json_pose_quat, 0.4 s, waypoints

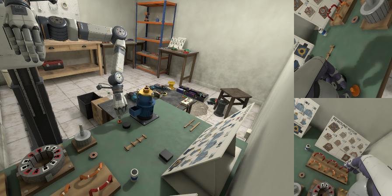R 440 115 430, 0 0 -100, 100 0 0, 96, tips 15 -12 123, 21 106 124, 4 106 125, -13 107 122, -28 104 102. L 408 410 44, 5 12 -99, -92 38 0, 0, tips 16 -36 122, 16 -56 123, 6 -44 72, -10 -40 65, -21 -39 58. Base. Camera 1022 130 537, -69 54 -48, 59 81 6
{"right": {"position": [0.440, 0.115, 0.430], "rotation": [0.000, -0.706, -0.708, -0.003], "gripper": 0.096, "thumb": [0.015, -0.012, 0.123], "index": [0.021, 0.106, 0.124], "middle": [0.004, 0.106, 0.125], "ring": [-0.013, 0.107, 0.122], "little": [-0.028, 0.104, 0.102]}, "left": {"position": [0.408, 0.410, 0.044], "rotation": [0.053, -0.554, 0.830, 0.037], "gripper": 0.000, "thumb": [0.016, -0.036, 0.122], "index": [0.016, -0.056, 0.123], "middle": [0.006, -0.044, 0.072], "ring": [-0.010, -0.040, 0.065], "little": [-0.021, -0.039, 0.058]}, "base": [0.000, 0.000, 0.000]}

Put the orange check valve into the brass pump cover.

{"left": {"position": [0.409, 0.410, 0.043], "rotation": [0.055, -0.554, 0.830, 0.037], "gripper": 0.012, "thumb": [0.015, -0.028, 0.124], "index": [0.015, -0.066, 0.125], "middle": [0.006, -0.044, 0.075], "ring": [-0.010, -0.040, 0.066], "little": [-0.021, -0.039, 0.059]}}
